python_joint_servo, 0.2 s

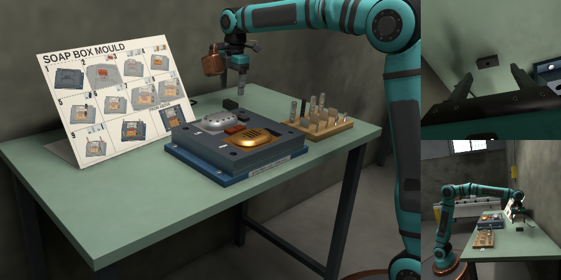R joints 8 15 87 0 78 -88, 803 -106 903, 0 0 -100, -98 17 0, 84. Camera -72 929 1332, 62 -66 -42, -72 -69 3
arm.servo_j([0.142, 0.266, 1.515, 0.003, 1.355, -1.538])
arm.gripper.move(0.084)

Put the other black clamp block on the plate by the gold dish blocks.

arm.servo_j([0.147, 0.281, 1.540, -0.001, 1.310, -1.542])
